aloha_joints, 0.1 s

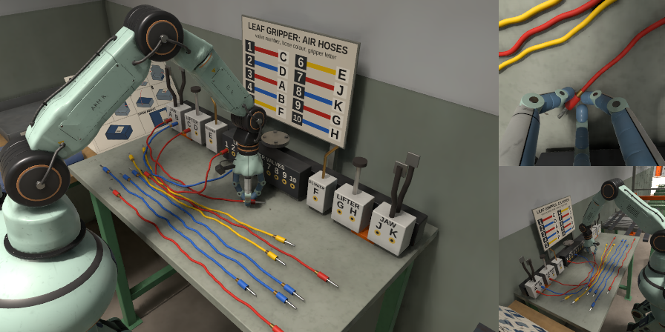R joints 11 39 98 -7 41 -52, 473 -120 15, -10 -8 -99, 68 72 -13, 14, tips 0 -21 147, 6 4 146, -15 9 145. Torso joints 290. Base. Camera -196 -812 752, 59 60 -54, 71 -70 0
[0.189, 0.683, 1.711, -0.115, 0.718, -0.910, 0.10, 0.000, -0.021, 0.147, 0.006, 0.004, 0.146, -0.015, 0.009, 0.145, 0.290, 0.000, 0.000, 0.000]

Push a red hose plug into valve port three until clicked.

[0.189, 0.688, 1.709, -0.117, 0.717, -0.909, 0.00, 0.000, 0.001, 0.136, -0.016, -0.009, 0.129, 0.006, -0.004, 0.132, 0.290, 0.000, 0.000, 0.000]
